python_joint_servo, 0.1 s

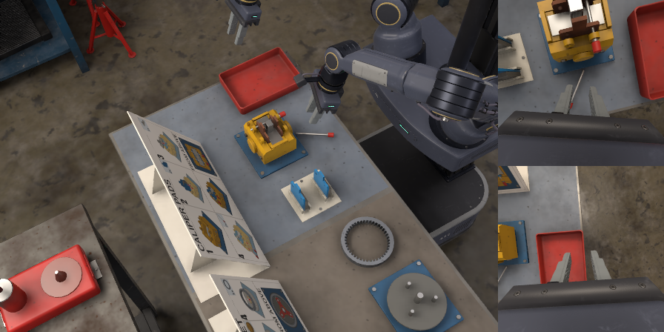R joints 54 17 55 96 141 -57 10, 496 -340 169, 34 0 -94, 0 -100 0, 34. L joints -9 42 43 106 117 -59 66, 422 -47 92, 30 -9 -95, -31 -95 -1, 28. Torso joints 444. Base. Camera 915 702 1367, -18 -47 -86, -88 47 -7
right.servo_j([0.938, 0.294, 0.958, 1.681, 2.468, -0.990, 0.180])
right.gripper.move(0.034)
left.servo_j([-0.163, 0.729, 0.755, 1.846, 2.047, -1.024, 1.145])
left.gripper.move(0.028)
torso.move(0.444)
base.move(0.000, 0.000, 0.000)

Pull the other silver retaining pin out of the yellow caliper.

right.servo_j([0.939, 0.294, 0.958, 1.681, 2.469, -0.990, 0.179])
left.servo_j([-0.260, 0.782, 0.707, 1.705, 2.056, -1.109, 1.261])
